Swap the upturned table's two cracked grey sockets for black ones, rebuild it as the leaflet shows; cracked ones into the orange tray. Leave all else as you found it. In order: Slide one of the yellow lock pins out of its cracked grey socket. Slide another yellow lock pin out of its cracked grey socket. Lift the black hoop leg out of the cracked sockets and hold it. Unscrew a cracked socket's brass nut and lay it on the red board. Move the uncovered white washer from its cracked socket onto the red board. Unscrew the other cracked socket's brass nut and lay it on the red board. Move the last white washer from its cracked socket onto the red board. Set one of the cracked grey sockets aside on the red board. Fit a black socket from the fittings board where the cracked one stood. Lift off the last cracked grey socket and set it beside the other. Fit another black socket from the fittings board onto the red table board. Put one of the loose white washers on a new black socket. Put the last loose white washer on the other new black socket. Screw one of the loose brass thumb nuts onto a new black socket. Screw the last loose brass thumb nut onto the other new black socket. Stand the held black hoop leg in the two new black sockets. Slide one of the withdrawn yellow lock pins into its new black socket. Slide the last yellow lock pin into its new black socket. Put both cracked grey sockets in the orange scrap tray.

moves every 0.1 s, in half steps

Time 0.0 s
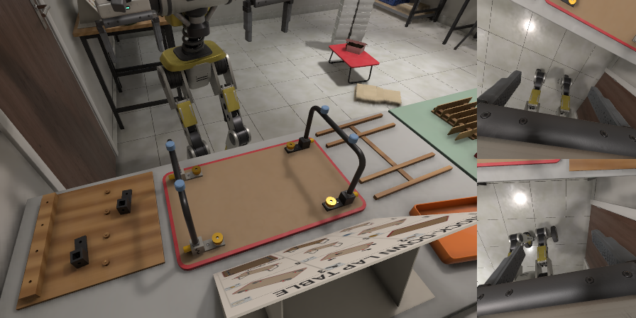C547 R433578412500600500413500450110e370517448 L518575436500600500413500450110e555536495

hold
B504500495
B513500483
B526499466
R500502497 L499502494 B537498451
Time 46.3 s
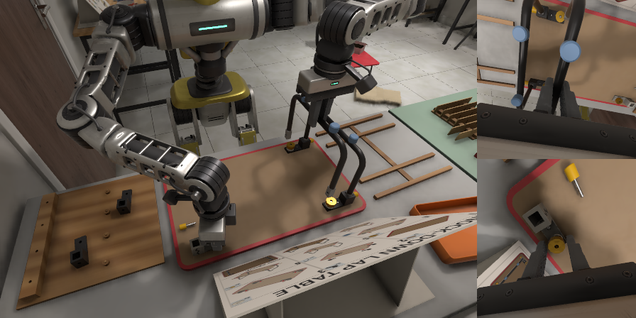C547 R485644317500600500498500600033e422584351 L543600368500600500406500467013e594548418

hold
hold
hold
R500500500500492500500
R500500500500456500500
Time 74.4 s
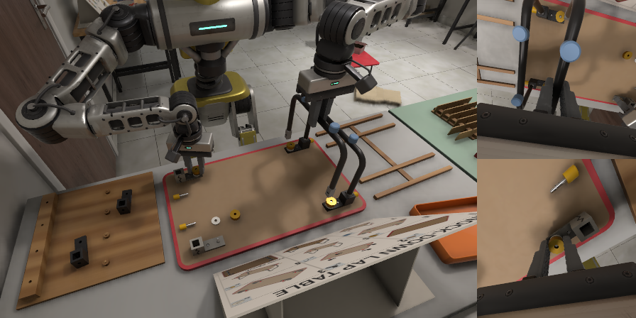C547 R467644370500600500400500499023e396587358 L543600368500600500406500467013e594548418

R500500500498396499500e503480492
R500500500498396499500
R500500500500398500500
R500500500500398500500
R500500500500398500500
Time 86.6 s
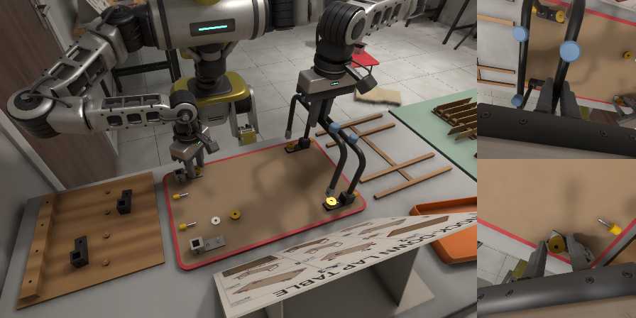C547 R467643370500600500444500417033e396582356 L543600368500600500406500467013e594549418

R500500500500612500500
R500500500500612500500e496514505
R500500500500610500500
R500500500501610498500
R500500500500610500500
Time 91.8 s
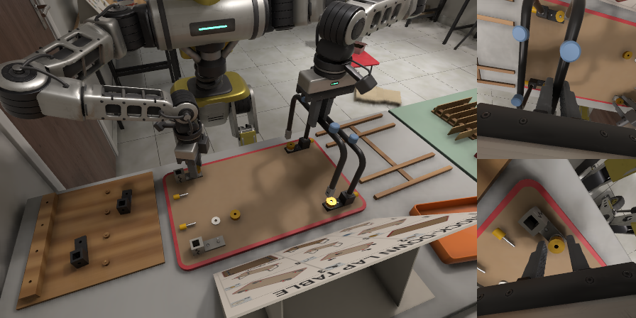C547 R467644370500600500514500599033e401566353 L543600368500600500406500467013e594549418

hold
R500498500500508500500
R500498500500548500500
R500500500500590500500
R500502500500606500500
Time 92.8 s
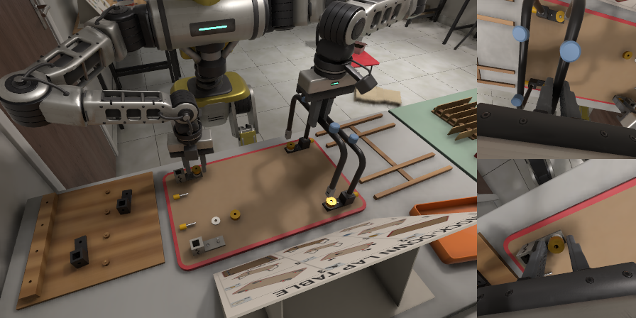C547 R467643370500600500600500503033e398572354 L543599368500600500406500467013e594549418

R500500500500610500500
R500500500499610502500e499512502
R500500500500610500500
R500500500500610500500
R500500500500612500500
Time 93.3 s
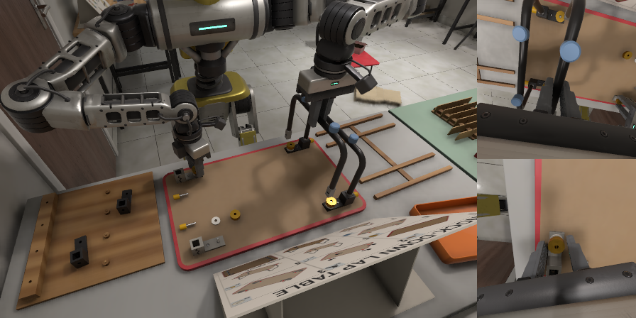C547 R467643370500600500553500415033e397577355 L543600368500600500406500467013e594548418

R500500500500612500500e498512503
R500500500500610500500
R500500500500610500500
R500500500500610500500
R500500500500610500500
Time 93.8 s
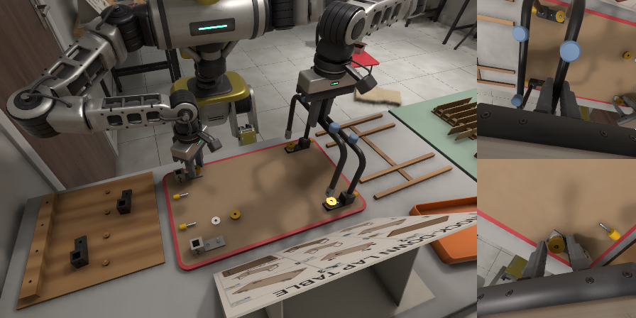C547 R467643370500600500453500412033e396581356 L543599368500600500406500467013e594548418

R500500500500612500500e498512503
R500502500500612500500
R500500500500610500500
R499500502500610500500
R500500500500610500500
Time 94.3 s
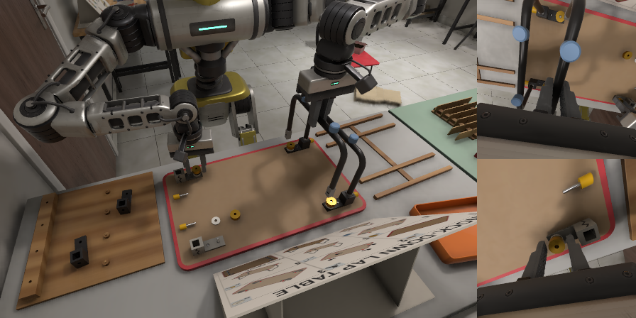C547 R467643370500600500401500486033e396586358 L543599368500600500406500467013e594549418

R500500500500610500500e498516506
R500500500500610500500
R500500500500604500500
R502500501498564499500
R500500500498522499500
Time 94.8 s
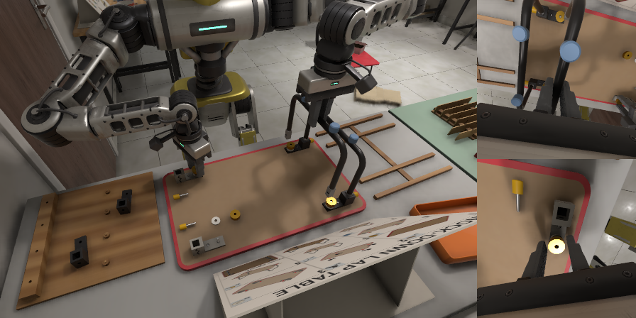C547 R467643370500600500435500576033e396591360 L543599367500600500406500467013e594549418

R500500500
hold
hold
hold
R500500500500500500467
hold
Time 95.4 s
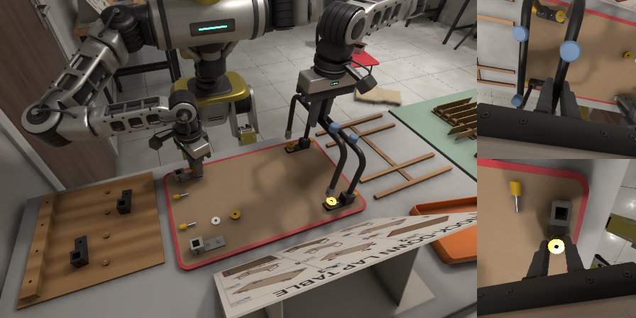C547 R467643370500600500437500577023e395591360 L543599367500600500406500467013e594549418

hold
hold
R500500500500476500500
R500500500500432500500e500482493
R500500500500400500500
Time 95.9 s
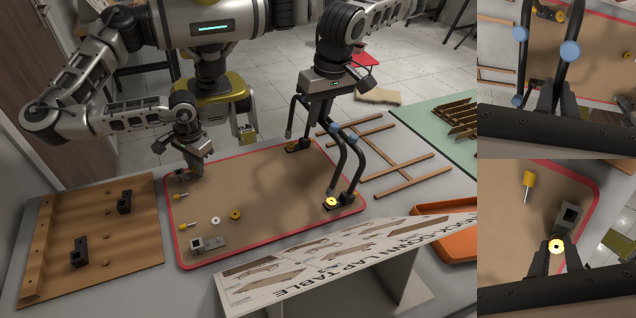C547 R467643370500600500415500552023e395589359 L543599368500600500406500467013e594549418

R500500500500392500500
R500500500500392500500
R500500500500392500500
R500500500500390500500e503478492
R500500500500390500500
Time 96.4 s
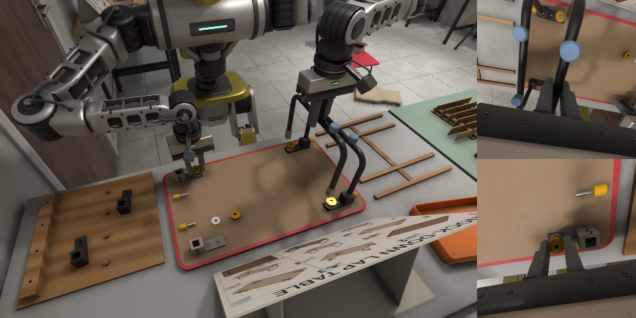C547 R467643370500600500412500453023e396584357 L543599368500600500406500467013e594548418

R500500500500390500500
R500500500500392500500
R500500500500392500500e506476492
R500500500500390500500
R500500500500390500500
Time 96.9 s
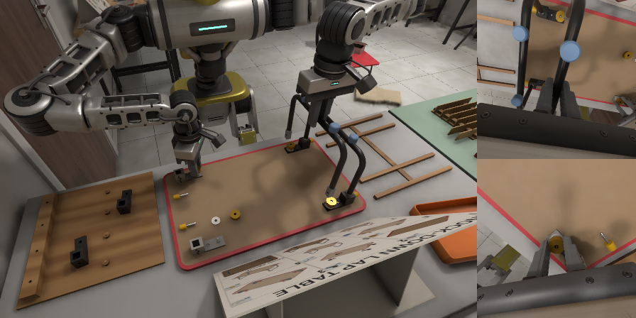C547 R467643370500600500495500400023e397579355 L543600368500600500406500467013e594549418

R500500500500392500500
R500500500500392500500
R500500500500390500500
R500500500500390500500e504482495
R500500500500390500500
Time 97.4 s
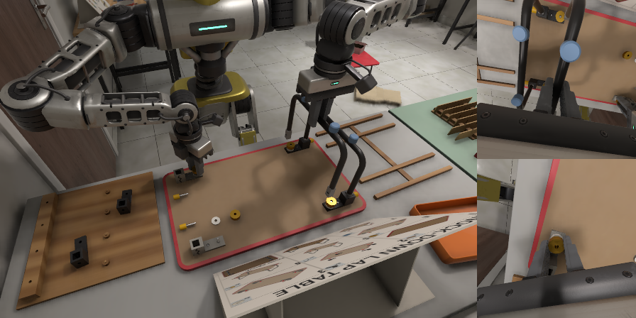C547 R467643370500600500577500436023e398575354 L543599368500600500406500467013e594548418

R500500500500390500500
R500500500500392500500e504480495
R500500500500392500500
R500500500500390500500
R500500500501390498500
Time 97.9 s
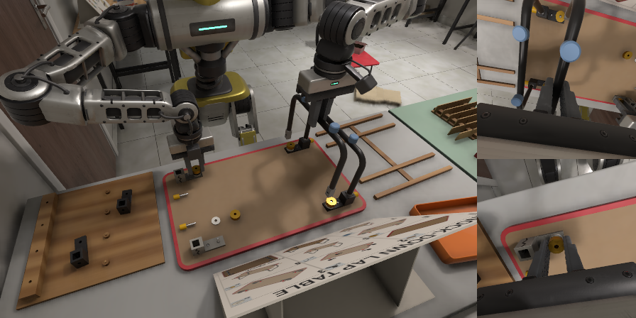C547 R467643370500600500590500543023e399571353 L543600368500600500406500467013e594549418

R500500500500392500500
R500500500500392500500e505480496
R500500500501390498500
R500498500500414500500
R500496500500460500500
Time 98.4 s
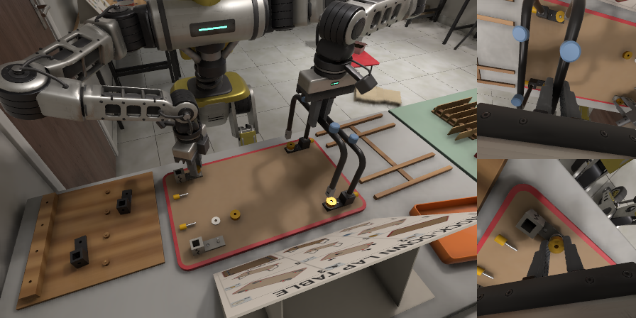C547 R467643370500600500524500597023e400567353 L543599367500600500406500467013e594549418

R500496500
hold
R500498500500500500500
hold
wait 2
R500486500500502500500
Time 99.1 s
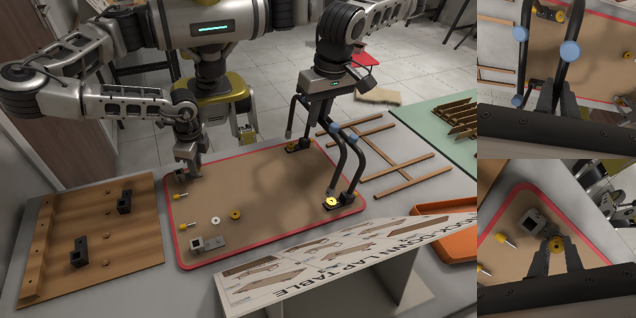C547 R467642370500600500523500597023e400566353 L543599367500600500406500467013e594549418

R503474500500504500500
R507480498500514500500
R514492495500528500500
R524500491500548500500
R532504486500564500500
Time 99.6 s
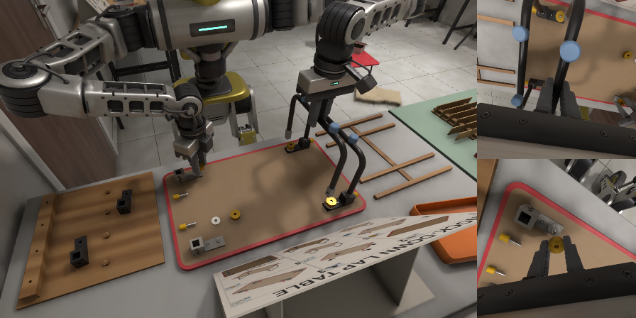C547 R470639369500600500544500590023e402565352 L543599368500600500406500467013e594549418

R538506486500576500500e534508490
R541506485500582500500e539508491
R541506485500584500500e538512493
R539506484498582499500e534516495
R535506486498572499500e528512496
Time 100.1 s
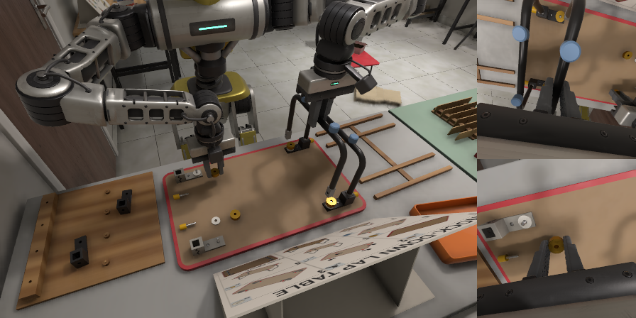C547 R482641364500600500596500529023e412568350 L543600368500600500406500467013e594548418

R527508490500558500500
R518514493500538500500
R510522497500520500500
R504526498500510500500
R501522498
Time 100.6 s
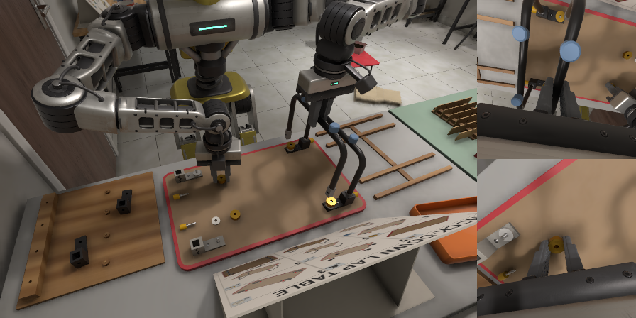C547 R485646363500600500600500503023e417572350 L543599368500600500406500467013e594548418

R500514500
hold
hold
R500502500500500500511
hold
hold
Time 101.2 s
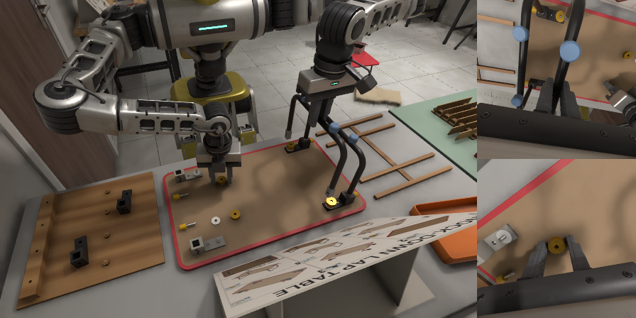C547 R485647363500600500600500503034e417573350 L543600368500600500406500467013e594548418

hold
R500488500
R499468502500502500500
R493462502500512500500
R486474505500526500500
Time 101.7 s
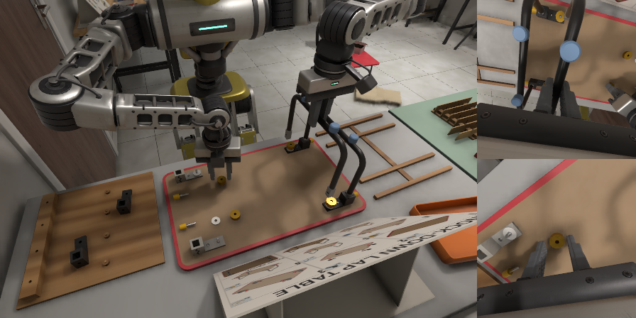C547 R485642363500600500600500499034e416571349 L543599368500600500406500467013e594548418

R477486508500546500500
R466496512500566500500e469498505
R458500516500580500500e458498506
R454500519500588500500
R454500519502588501500
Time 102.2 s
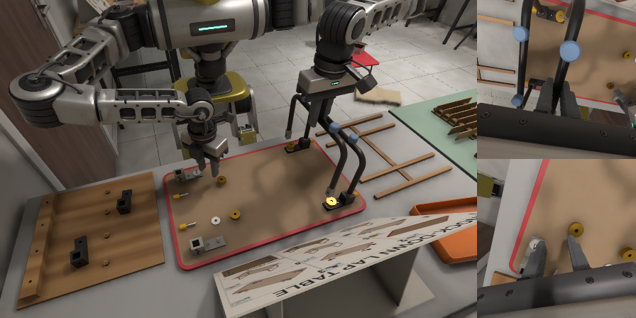C547 R477640366500600500585500447034e406570351 L543599367500600500406500467013e594548418

R458500516502582501500
R465500514500570500500
R475500511500552500500
R485500507500532500500
R493500502500514500500
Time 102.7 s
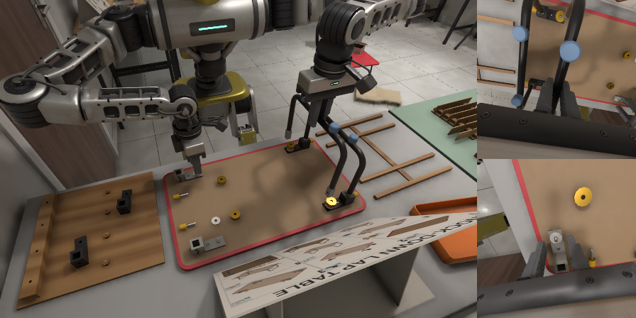C547 R467640370500600500535500406034e398573354 L543599368500600500406500467013e594549418

hold
hold
hold
R500514500
R500526500
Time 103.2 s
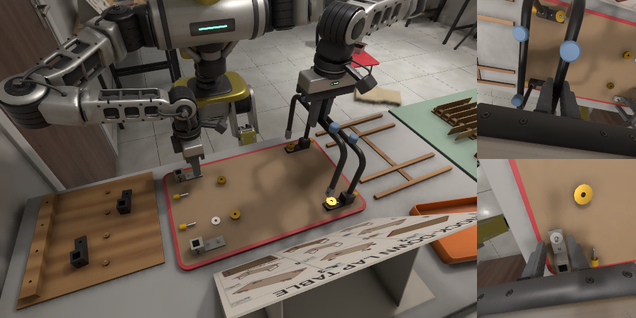C547 R467641370500600500533500406034e397573354 L543599368500600500406500467013e594548418

R502528501
R500522500
R500514500
hold
hold
hold
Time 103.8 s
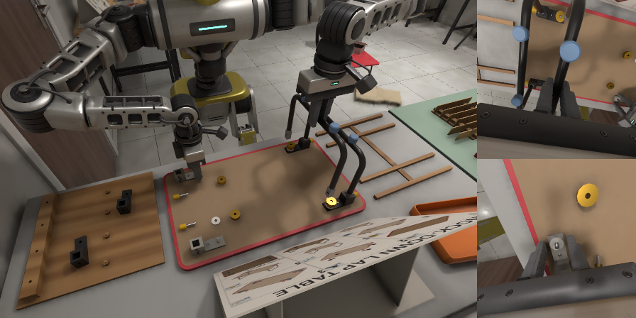C547 R467646370500600500533500406034e398576354 L543599368500600500406500467013e594548418

R500500500500500500466
hold
hold
hold
R500492500
R500480500
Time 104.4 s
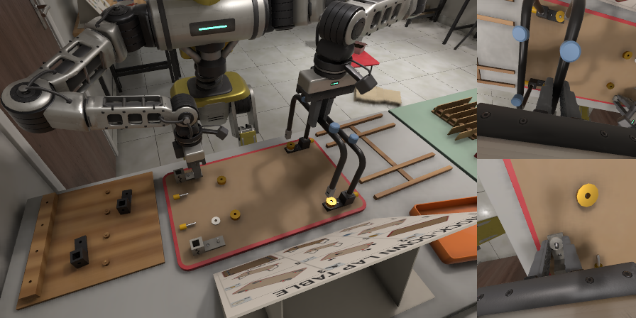C547 R467645370500600500533500406020e398576354 L543600367500600500406500467013e594548418

R501472498
R502472497
R509480484
R516492467e512486494
R524504458
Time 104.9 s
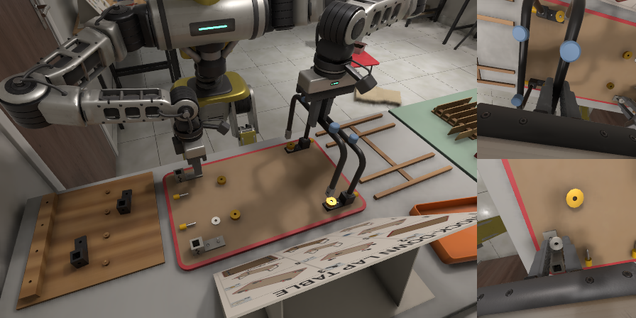C547 R468640368500600500533500406020e399572354 L543599368500600500406500467013e594549418

R528510451
R524516458
R514524473
R507530488
R502528497
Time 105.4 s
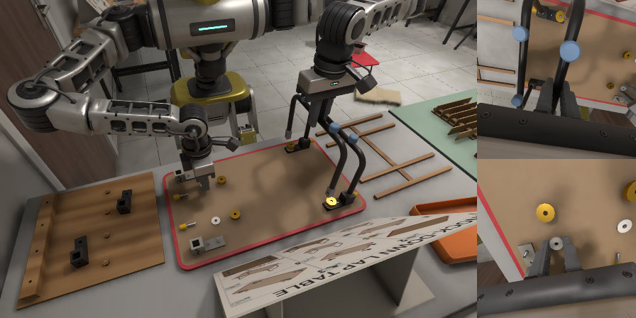C547 R474645358500600500533500406020e403575352 L543599368500600500406500467013e594549418

R500520500
hold
hold
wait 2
R500500500500500500517
hold
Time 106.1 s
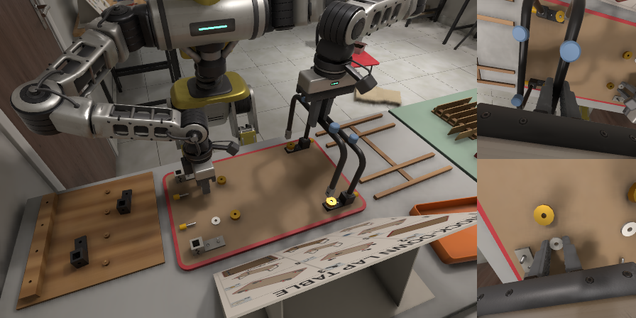C547 R474648358500600500533500406029e404576352 L543600368500600500406500467013e594549418

hold
hold
R500490500
R500470500
R499454502
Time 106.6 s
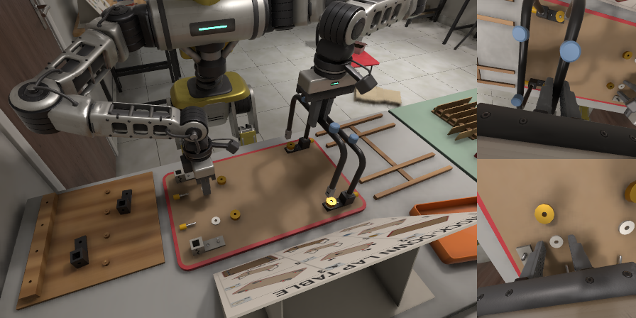C547 R474645358500600500533500406037e403575352 L543600367500600500406500467013e594549418

R493452502
R481464509
R465480517
R451492523
R437498528e439492525
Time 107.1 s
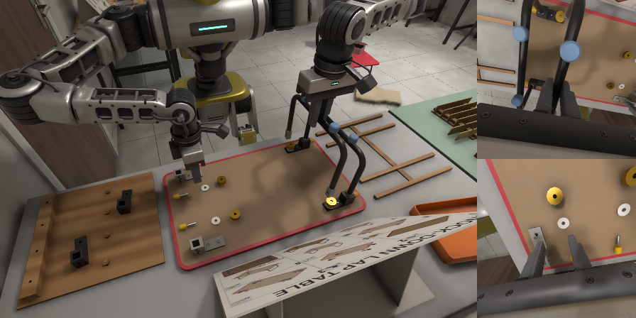C547 R467636361500600500533500406037e395571355 L543600367500600500406500467013e594549418

R437502528e440490528
R448502524
R467502515
hold
R499500502
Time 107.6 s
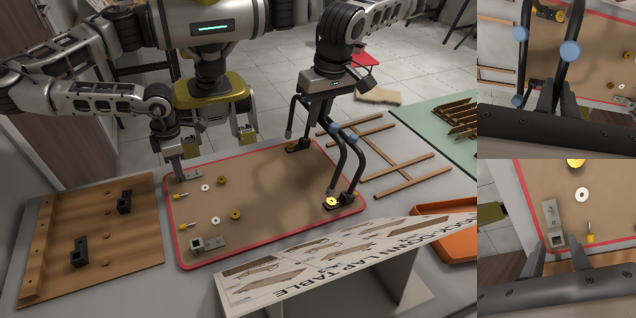C547 R455637366501600500533500406037e384569360 L543599368500600500406500467013e594549418

hold
hold
R500516500
R500532500
R500536500
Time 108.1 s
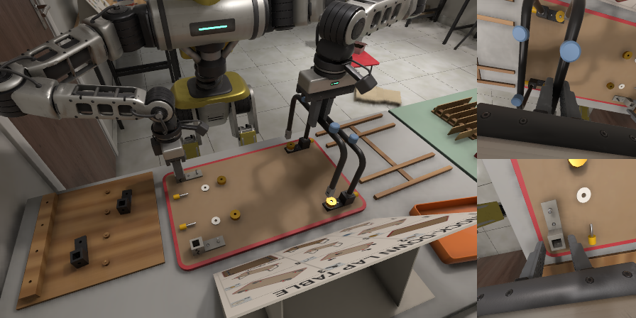C547 R455640366500600500533500406037e385571360 L543599368500600500406500467013e594549418

R500530500
R500516500
hold
R500500500
hold
R500500500500500500463
hold
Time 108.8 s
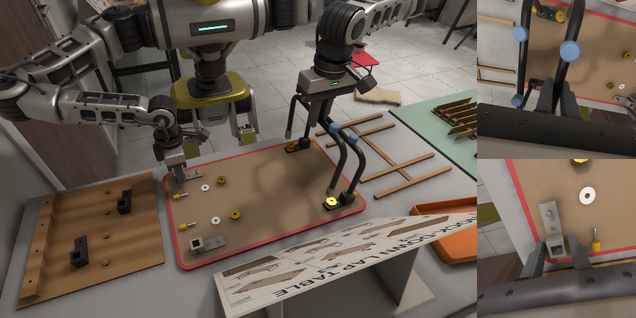C547 R455644366500600500533500406037e385573360 L543599367500600500406500467013e594549418

hold
hold
R500498500
R500484500
R500468500
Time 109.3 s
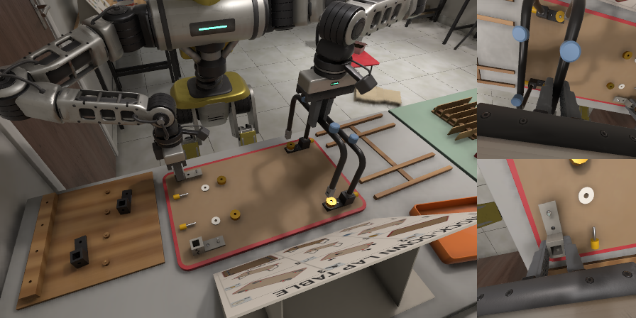C547 R456642366500600500533500406024e385572360 L543600367500600500406500467013e594549418

R500456500
R500450500502502501500
R508458499502510501500
R522474497500518500500
R542488494500534500500
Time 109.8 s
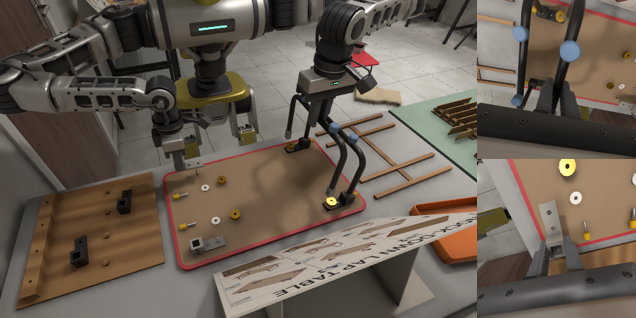C547 R459632366500600500523500403024e386568359 L543599368500600500406500467013e594549418

R559496491500548500500
R570500489500560500500e575500468
R575500488500566500500
R579500486500566500500
R581500487498566499500
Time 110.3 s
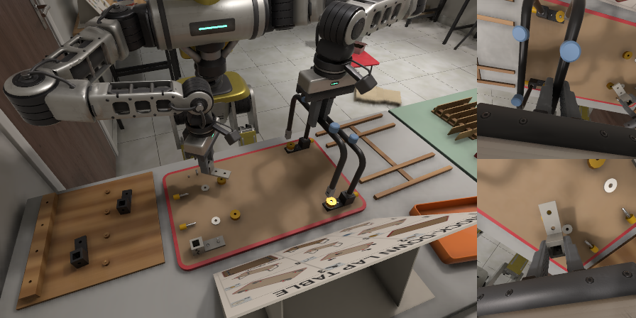C547 R477632363499600501472500404024e406569351 L543599368500600500406500467013e594548418

R580500489498568499500
R578500488498568499500
R578500488498568499500
R578500488501566498500e572504500
R570500489501558498500e565498503
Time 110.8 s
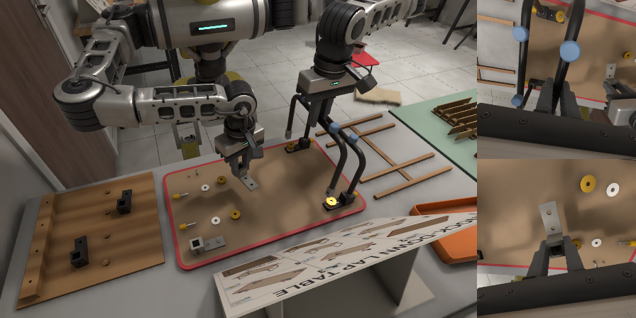C547 R500632359500600501417500445024e427571349 L543599367500600500406500467013e594548418

R559502491498548499500
R542512494498536499500
R525524496498524499500
R511540498500512500500
R504550498
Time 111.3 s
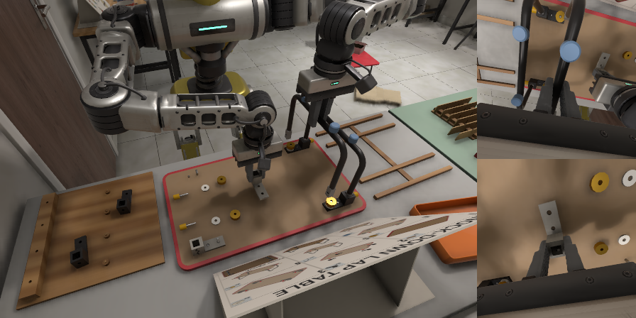C547 R509637358500600500406500467024e437574351 L543599367500600500406500467013e594549418

R500546500
R500532500
R500516500
R500504500
hold
hold
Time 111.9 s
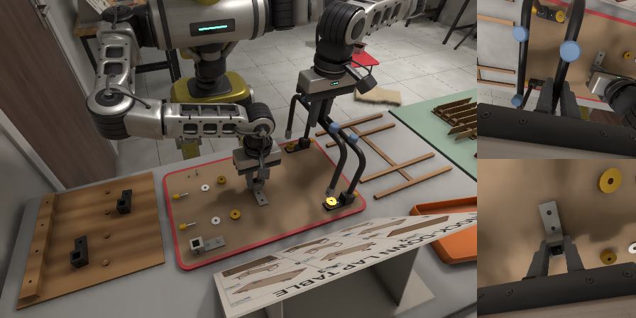C547 R509644358500600500406500467024e438578351 L543599368500600500406500467013e594549418

R499500502500500500514
hold
R500500500
hold
R500488500
